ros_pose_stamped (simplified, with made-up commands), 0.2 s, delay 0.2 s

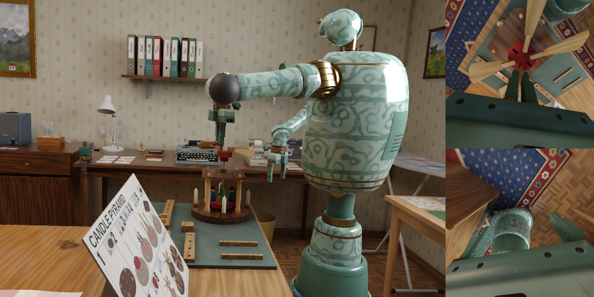R 370 -173 85, 0 1 -100, 0 -100 -1, 110. L 359 290 298, 0 1 -100, -95 31 0, 7. Base. Camera -485 1351 483, 61 -78 -15, -78 -62 5
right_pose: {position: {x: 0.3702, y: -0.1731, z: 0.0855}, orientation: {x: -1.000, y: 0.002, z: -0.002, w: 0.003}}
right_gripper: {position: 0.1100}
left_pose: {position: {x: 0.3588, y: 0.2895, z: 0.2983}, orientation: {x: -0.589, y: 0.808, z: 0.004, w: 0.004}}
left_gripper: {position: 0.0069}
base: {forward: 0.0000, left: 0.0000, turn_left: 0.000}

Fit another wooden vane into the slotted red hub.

right_pose: {position: {x: 0.3702, y: -0.1730, z: 0.0854}, orientation: {x: -1.000, y: 0.001, z: -0.001, w: 0.003}}
left_pose: {position: {x: 0.3593, y: 0.2886, z: 0.2918}, orientation: {x: -0.591, y: 0.806, z: 0.026, w: 0.032}}
left_gripper: {position: 0.0002}
